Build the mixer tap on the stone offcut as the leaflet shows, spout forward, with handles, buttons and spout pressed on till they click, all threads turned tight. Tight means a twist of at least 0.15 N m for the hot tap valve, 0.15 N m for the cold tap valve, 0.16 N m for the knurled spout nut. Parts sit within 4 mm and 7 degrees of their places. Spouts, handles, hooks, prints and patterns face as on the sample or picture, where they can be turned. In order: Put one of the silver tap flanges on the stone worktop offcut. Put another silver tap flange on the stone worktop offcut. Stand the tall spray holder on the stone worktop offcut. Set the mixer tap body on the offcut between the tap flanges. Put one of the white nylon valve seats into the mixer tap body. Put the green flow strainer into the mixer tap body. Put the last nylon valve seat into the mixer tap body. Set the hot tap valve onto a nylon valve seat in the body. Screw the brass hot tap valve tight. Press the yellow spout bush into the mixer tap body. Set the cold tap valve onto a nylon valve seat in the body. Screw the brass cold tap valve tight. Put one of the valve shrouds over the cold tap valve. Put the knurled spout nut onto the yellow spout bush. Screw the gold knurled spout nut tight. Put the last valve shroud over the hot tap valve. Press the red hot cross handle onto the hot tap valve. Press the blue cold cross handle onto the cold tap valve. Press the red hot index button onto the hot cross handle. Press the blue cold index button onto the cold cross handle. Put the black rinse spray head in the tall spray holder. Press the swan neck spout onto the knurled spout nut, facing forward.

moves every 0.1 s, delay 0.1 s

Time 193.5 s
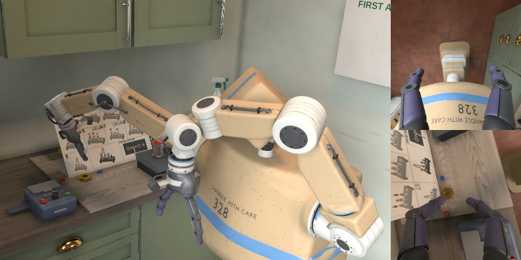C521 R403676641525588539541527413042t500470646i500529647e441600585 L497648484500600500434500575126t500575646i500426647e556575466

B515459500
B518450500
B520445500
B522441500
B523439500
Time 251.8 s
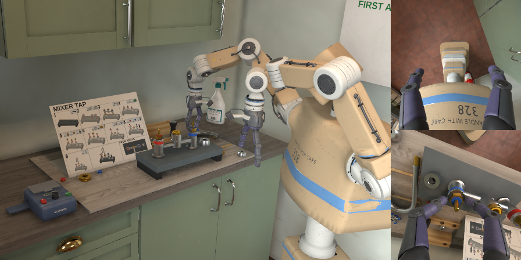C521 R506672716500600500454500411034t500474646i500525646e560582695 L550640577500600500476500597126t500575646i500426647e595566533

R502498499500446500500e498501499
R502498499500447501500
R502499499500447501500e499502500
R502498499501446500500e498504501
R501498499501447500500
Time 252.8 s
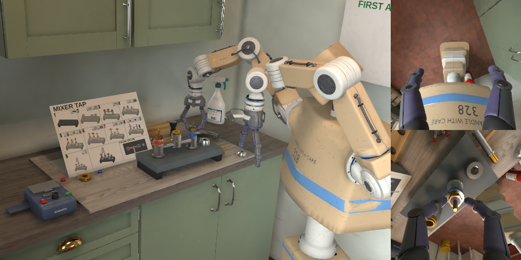C521 R506672716500600500600500496034t500474646i500525646e560581694 L550640577500600500476500597126t500575646i500426647e595566533

R502498499501446501500e499503502
R502498499500446501500e499503502
R502498499500447500500e497502499
R501498499500446500500e497501498
R501498499501450500500e497501499
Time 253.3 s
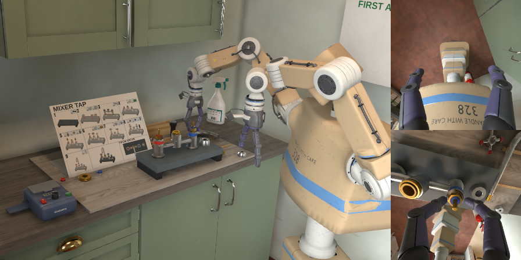C521 R507672716500600500556500583034t500474646i500525646e560581694 L550640577500600500476500597126t500575646i500426647e595566533

R502498499501469500500
R502499499500489500500
hold
Rt500506500i500495500
Rt500503499i500496499
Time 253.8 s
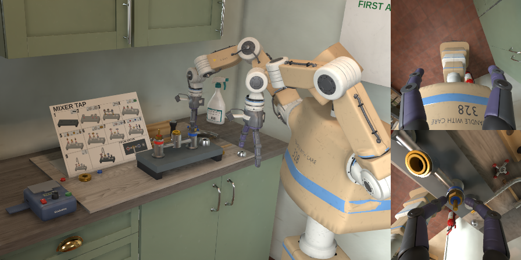C521 R507673716500600500512500599034t500474646i500525646e560581694 L550640577500600500476500597126t500575646i500426647e595566533

Rt500514495i500480493
Rt500505500i500496500
Rt500500501i500500501
Rt500513495i500481493
Rt500526487i500463480
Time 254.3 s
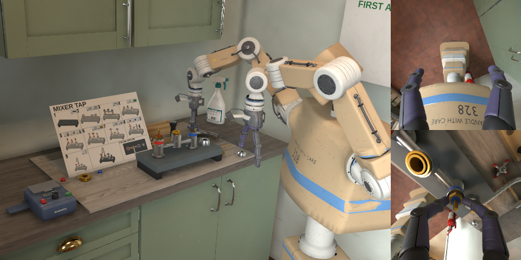C521 R506672716500600500512500599023t500480646i500520646e560581694 L550640577500600500476500597126t500575646i500426647e595566533

Rt500531482i500457471
Ri500458472
Rt500532483i500457472
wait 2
R502497500500522500500
R502497500500545500500
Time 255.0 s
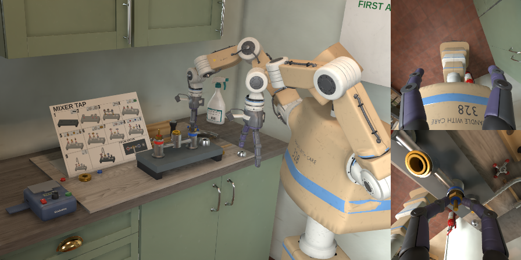C521 R507673716500600500515500599019t500482645i500517645e560581694 L550640577500600500476500597126t500575646i500426647e595566533

R502498500500554501500
R502497499500553501500
R502497499500554500500
R502498499500555500500
R502497499500553500500
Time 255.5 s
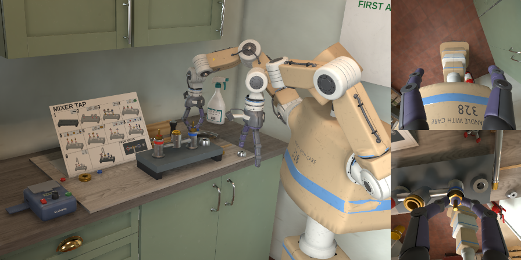C521 R506673716500600500592500540019t500482645i500517645e560585698 L550640577500600500476500597126t500575646i500426647e595566533

R502497500500553500500
R502498500500554500500
R503498499500554500500
R503497499500555500500
R503497500500553500500
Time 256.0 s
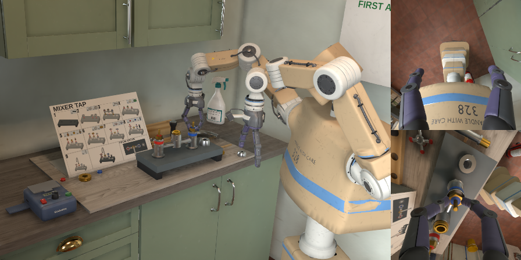C521 R506673716500600500583500444019t500482645i500517645e560589702 L549640577500600500476500597126t500575646i500426647e595566533

R503498500500553500500e497503500
R503497499500554500500
R503497499500555500500e497501498
R503498500500553500500e498499497
R503497499500554500500e498498496
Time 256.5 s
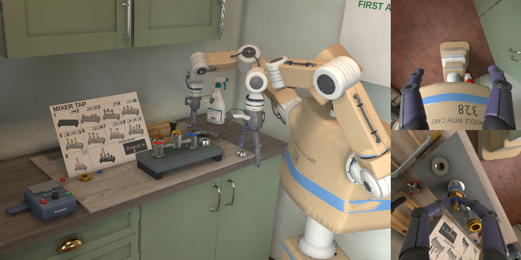C521 R506673716500600500496500400019t500482645i500517645e560591703 L549640577500600500476500597126t500575646i500426647e595566533

R503497499500554500500
R503498499500554500500e497501498
R503498499500554500500e497498497
R503497499500553500500
R503497499500553500500i500456471e497501498
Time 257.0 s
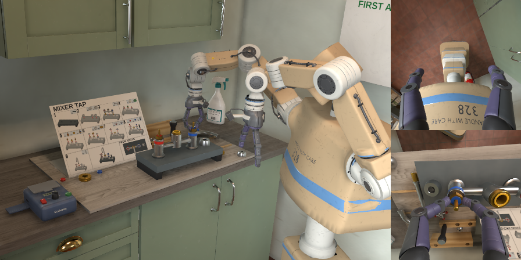C521 R506673716500600500414500449019t500482645i500518645e560591703 L550640577500600500476500597126t500575646i500426647e595566533

R503498499500555500500e497499496
R503497498500554500500
R502497498500554500500e497501498
R502497499500550500500t500524488i500464480
R502497498500532500500t500509497i500487495
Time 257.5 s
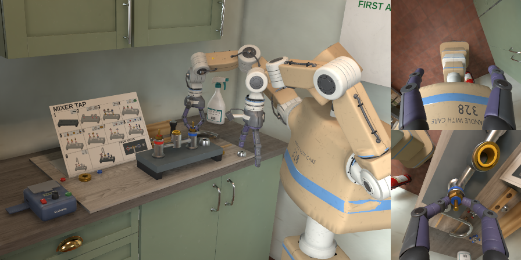C521 R506673716500600500411500546019t500482645i500518645e560591703 L550640577500600500476500597126t500575646i500426647e595566533

R502497498500512500500t500499500i500501500
Rt500497500i500503500
R502497499t500496500i500504500
Ri500502500
hold
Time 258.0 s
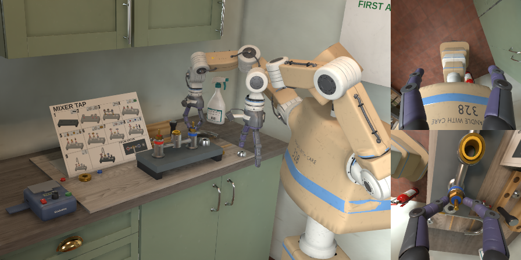C521 R506672716500600500422500562027t500478645i500522646e560592703 L550640577500600500476500597126t500575646i500426647e595566533

Rt500498500i500502500
R502499499500496501500t500498500
R502498499500478501500t500498501i500502501
R502498499500458500500t500498501i500502501
R502498498500449500500
R501498499500447500500
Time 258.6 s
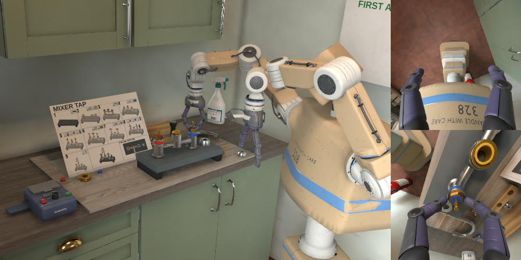C521 R507672716500600500406500533033t500475646i500525647e560590703 L550640577500600500476500597126t500575646i500426647e595566533

R502498499500446500500
R502498499501447500500e498490490
R502498499501446500500
R502498499500446500500
R501498499500447500500
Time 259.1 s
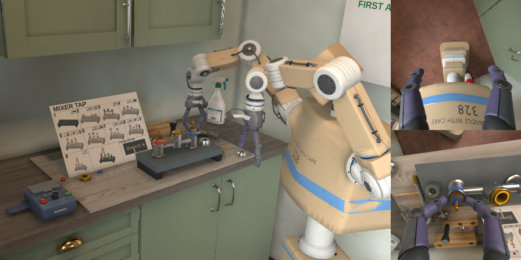C521 R507672716500600501421500438034t500474646i500525647e560585698 L550640577500600500476500597126t500575646i500426647e595566533

R501498499500447500500
R502498499500446500500
R502499499500446500500
R502498499500446501500e498500498
R502498499500446501500e499502502
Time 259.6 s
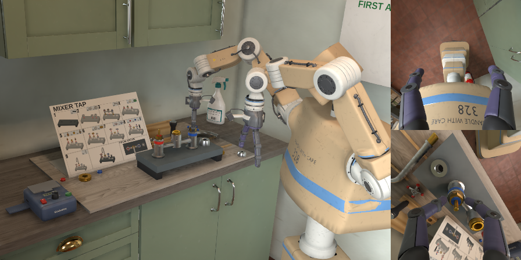C521 R507673716500600500509500400034t500474646i500525647e559581694 L550640577500600500476500597126t500575646i500426647e595566533

R502498499500447500500e498503501
R501498499501447500500e497502500
R501498499501447500500
R502498499500446500500e498501499
R502498499500447500500e499504503
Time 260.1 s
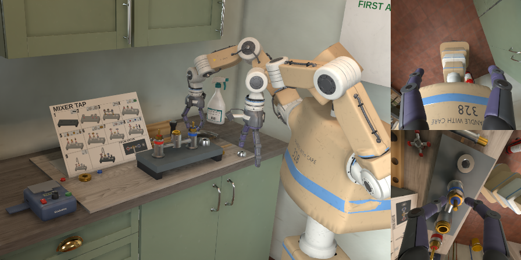C521 R506672716500600500590500456034t500474646i500525647e560581693 L550640577500600500476500597126t500575646i500426647e595566533

R501499499500446501500e498504502
R501499499500446500500e497502499
R502498499501446500500e497502499
R502497499501446500500e498501500
R502498499500447500500e498502500
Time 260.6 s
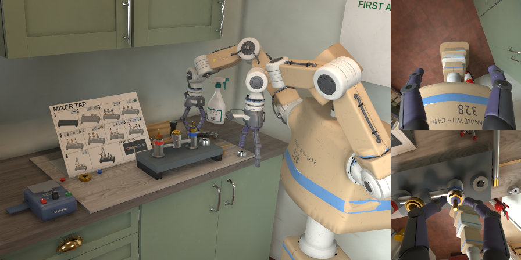C521 R506673716500600500586500552034t500474646i500525647e560581694 L550640577500600500476500597126t500575646i500426647e595566533

R502498499500447500500e497502500
R502499499500450500500
R501498499500468500500
hold
hold
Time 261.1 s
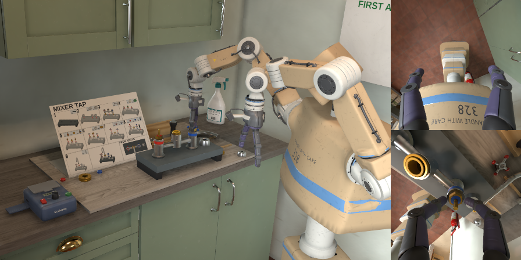C521 R507672716500600500516500599034t500474646i500525647e559581693 L550640577500600500476500597126t500575646i500426647e595566533

Rt500506500i500494500
Rt500504499i500494499
Rt500515495i500478492
Rt500505500i500495500
Rt500505499i500492498
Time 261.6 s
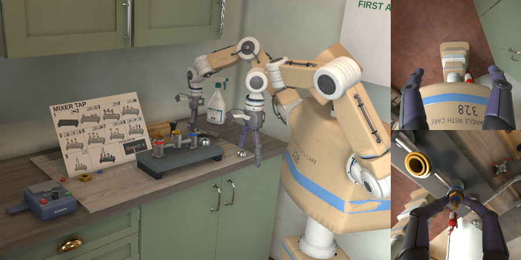C521 R507672716500600500515500599022t500480645i500519646e559581693 L550640577500600500476500597126t500575646i500426647e595566533

Rt500517493i500474489
Rt500529484i500458474
Rt500531482i500455470
Rt500532482i500455469
Ri500455470
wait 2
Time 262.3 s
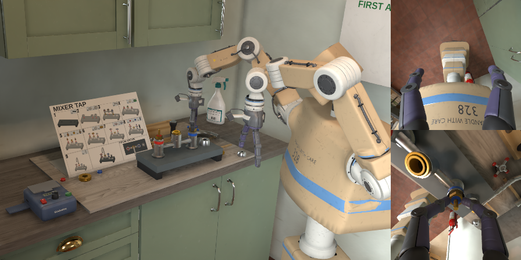C521 R506673716500600500515500599019t500482645i500518646e559581693 L550640577500600500476500597126t500575646i500426647e595566533

R502498499500523500500
R502498499500546501500
R502498500500555501500
R502498500500556500500
R502498500500556500500e497513511
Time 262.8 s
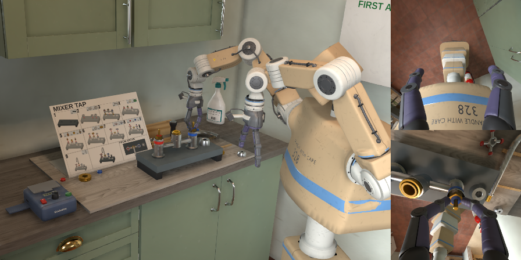C521 R506672716499600500571500570019t500482645i500517646e560582696 L550640577500600500476500597126t500575646i500426647e595566533

R502498500500556500500
R502498500500557500500
R502498500500555500500
R503498500500555500500
R503498500500556500500
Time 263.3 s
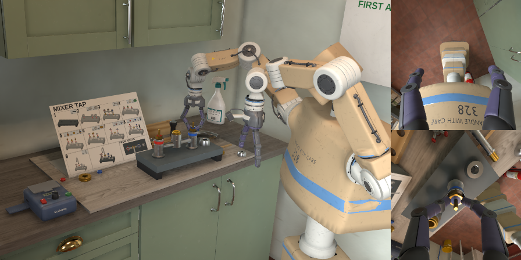C521 R506673716500600500597500474019t500482645i500517646e560588701 L549640577500600500476500597126t500575646i500426647e595566533

R503498500500555500500
R503498500500554500500e497505501
R503498500500546500500
R504498499500535500500e497500497
R504498499500531500500e497499497
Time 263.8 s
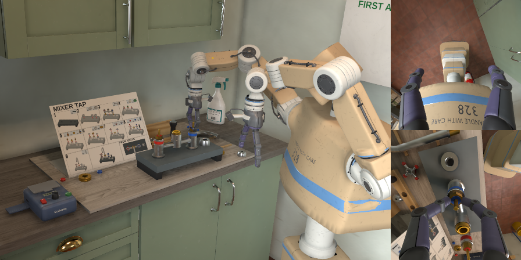C521 R506673716499600500536500407019t500482645i500518646e560591703 L549640577500600500476500597126t500575646i500426647e595566533

R503498499500530500500e496499497
R503498500500530500500
R503498499500530500500
R503498499500529500500e496500497
R503498499500530500500
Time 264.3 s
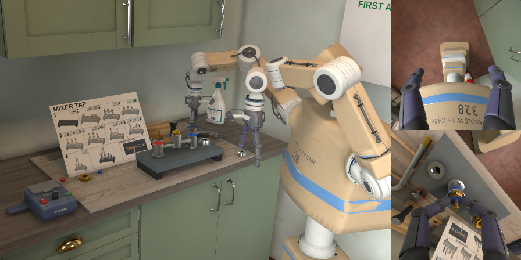C521 R506673716499600500480500402019t500482645i500518646e560591703 L549640577500600500476500597126t500575646i500426647e595566533

R503498499500530500500
R503498499500530500500e496500498
R503498499500530499500
R503498499500529499500e496498495
R502498499500491501500e498501499
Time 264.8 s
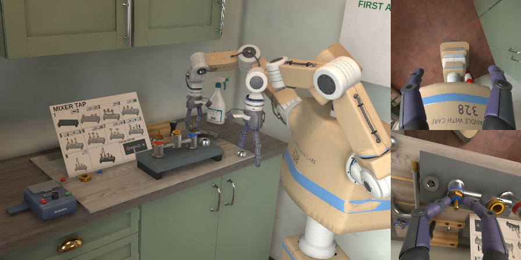C521 R506673716500600500431500427019t500482645i500518646e560591703 L549640577500600500476500597126t500575646i500426647e595566533

hold
hold
hold
hold
R502498499500505500500
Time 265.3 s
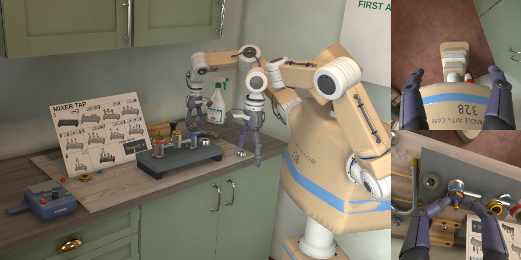C521 R506673716499600500441499419019t500482645i500518646e561591703 L549640577500600500476500597126t500575646i500426647e595566533

R502498499500510500500
R502498499500507500500
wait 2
Rt500524488i500463479
Rt500509497i500486495
Rt500499500i500501500
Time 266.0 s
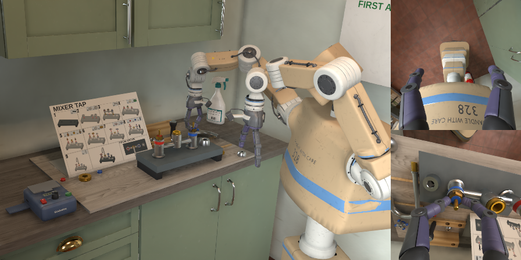C521 R506673716499600500434499425019t500482645i500518646e560591703 L550640577500600500476500597126t500575646i500426647e595566533

Rt500497500i500503500
Rt500495500i500504500
Rt500494500i500505500
Rt500496501i500505500
Ri500503500
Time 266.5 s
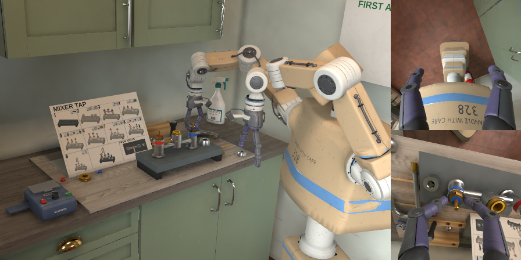C521 R506673716499600500434499425031t500475645i500524646e560591703 L550640577500600500476500597126t500575646i500426647e595566533

R502497498
R502492498
R502485499t500493500i500506500
R502474499t500489500i500510500e497485487
R505466500500501500500t500491500e500478482
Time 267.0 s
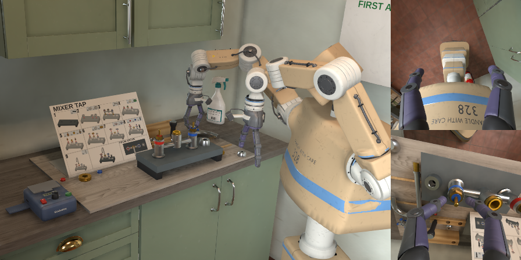C521 R506669716499600500434499425041t500471646i500528646e560590702 L550640577500600500476500597126t500575646i500426647e595566533

R520470504e514480493
R538480510500501500500e530485507
R547496515500502499500e538493516
R550508516500503499500e538498517
R549517515e538504518
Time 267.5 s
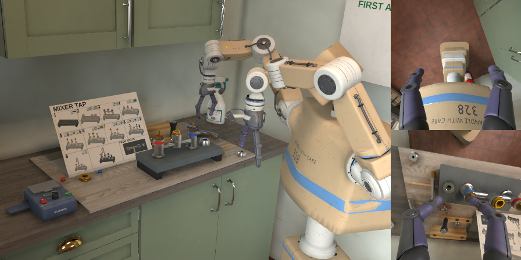C521 R522660722499600500432499427054t500464646i500535646e573581703 L550640577500600500476500597126t500575646i500426647e595566533

R545520513500502499500
R544524513501503499500
R543527514501503499500
R541531513500503499500
R538532513
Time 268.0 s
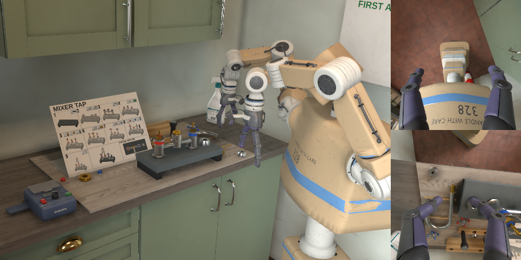C521 R545673730499600500428499430054t500464646i500535646e595586713 L550640577500600500476500597126t500575646i500426647e595566533

R536534513501502499500
R535536512501503499500
R531536510
R525533509501501500500
R516525505501501500500
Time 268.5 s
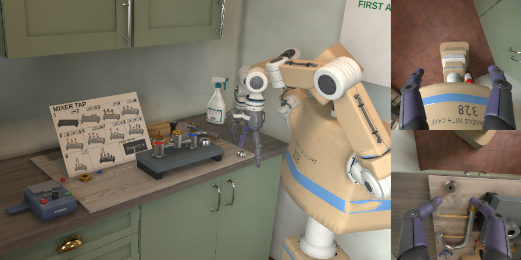C521 R563693737500600500426500433054t500464646i500535646e606594717 L550640577500600500476500597126t500575646i500426647e595567533

R508515501
R503506500
R502501499
hold
hold
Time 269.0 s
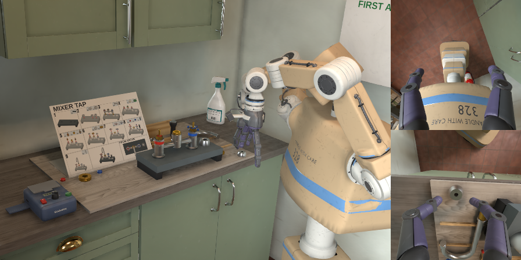C521 R566700738500600500425501434054t500464646i500535646e607598719 L549640577500600500476500597126t500575646i500426647e595567533

R501503500
R501509500t500504500i500496500
R501514500i500495500
R502517499i500496500
R501516499t500505499i500493499
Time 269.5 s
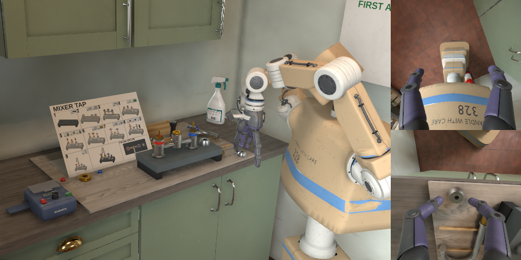C521 R566705738501600500425501434048t500467646i500532646e606600720 L550640577500600500476500597126t500575646i500426647e595567533

R502512499t500501500i500499500
hold
R501500499i500502501
Rt500499500
Rt500505500i500495500
Rt500505500
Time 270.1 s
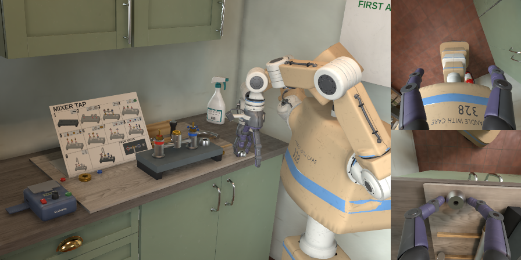C521 R566710738500600500425501434045t500469646i500531647e604603721 L550640577500600500476500597126t500575646i500426647e595566533

Rt500505500i500495500
Rt500501500i500498500
Rt500505499i500491498
Rt500510497i500483495
Rt500514495i500480493
hold
Rt500514496i500480494
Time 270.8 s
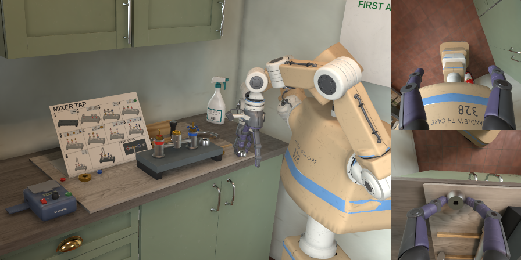C521 R566710738500600500425501434035t500474646i500526646e604603721 L550640577500600500476500597126t500575646i500426647e595566533

hold
hold
R502492499
R500484499
R495474497500499500500
R488466494
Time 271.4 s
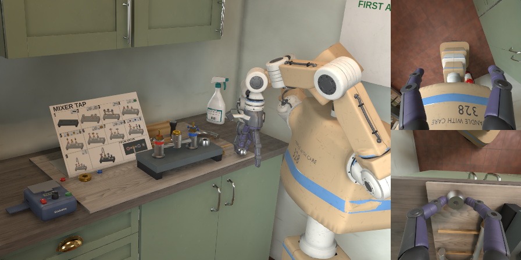C521 R565705738500600500425501434035t500474646i500526646e605601720 L550640577500600500476500597126t500575646i500426647e595566533

R479460492500498500500
R473459489500496500500
R470459488500496500500
R469460488499496500500
R469461488499496501500
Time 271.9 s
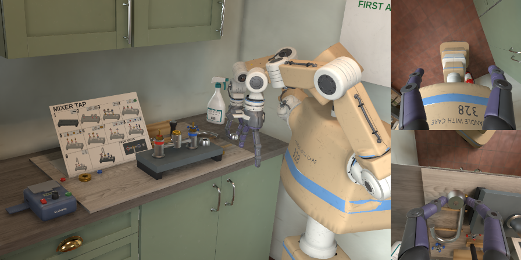C521 R552684733501600501429501430035t500474646i500526646e601594717 L549640577500600500476500597126t500575646i500426647e595567533

R468461487499496501500e472478486
R468462487500496500500e468475481
R466463486500495500500e467480481
R464466486500495501500e466484480
R462469486500496501500
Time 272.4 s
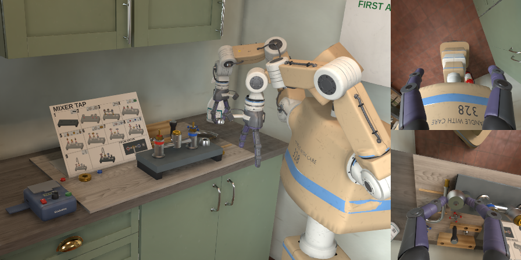C521 R533664726500600500435501424035t500474646i500526646e587583709 L550640577500600500476500597126t500575646i500426647e595566533

R460477484499496501500
R458485483499496501500
R460497484500497500500
R465506486500498500500
R479511491500498501500
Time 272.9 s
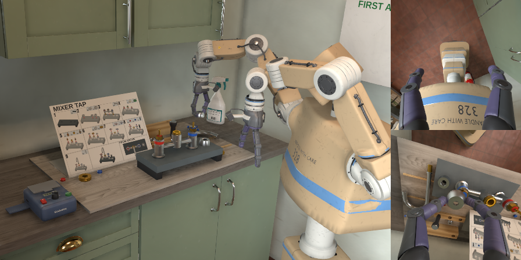C521 R511657718501600500440501420035t500474646i500526646e565579696 L549640577500600500476500597126t500575646i500426647e595566533

R493510497
R500505499
hold
hold
hold
